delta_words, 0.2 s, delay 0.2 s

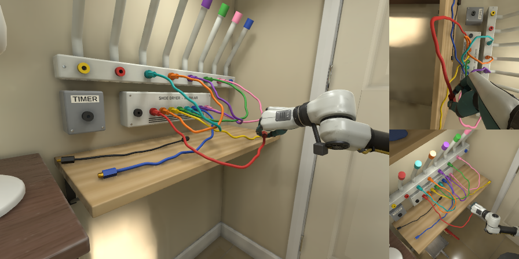R 242 138 615, 6 57 82, -97 -15 17, 3, tips 15 35 124, 16 60 125, 7 45 63, -10 43 56, -22 42 51. Base. Camera 979, 1 20 98, 100 -3 0

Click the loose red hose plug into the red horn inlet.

R left 9 near 3 tipaway 0 close 3t505535483i507466482m500499501r500500500l500500500 B546563509
